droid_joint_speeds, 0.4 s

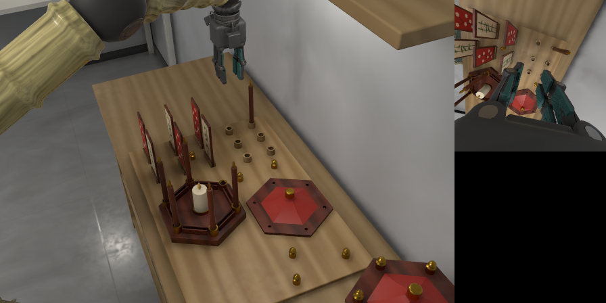R joints 119 7 40 66 -41 -69 -41, 918 -17 271, -1 0 -100, 97 -24 -1, 36. Torso joints 642. Base. Camera 274 -974 974, 41 64 -65, 81 -58 -5

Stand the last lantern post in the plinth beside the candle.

[-0.43, -0.35, 0.01, -1.00, 0.09, -0.33, -0.32, 0.68, 0.000, 0.000, 0.000, 0.000]
